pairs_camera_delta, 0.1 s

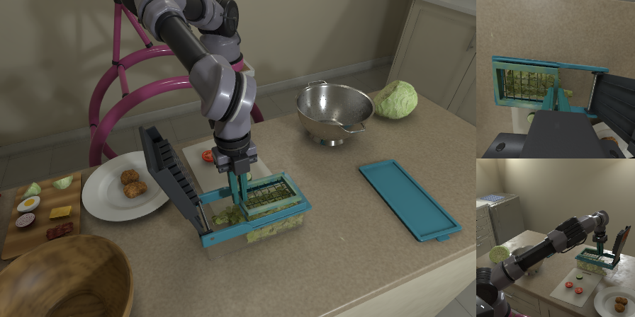R 3 85 649, 9 78 62, -93 29 -24, 8. Camera 1530, -5 -74 -67

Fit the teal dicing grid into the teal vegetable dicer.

position x=+0 y=+0 z=+4 rotation rx=+0.0 ry=+0.1 rz=-0.1 grip=-8
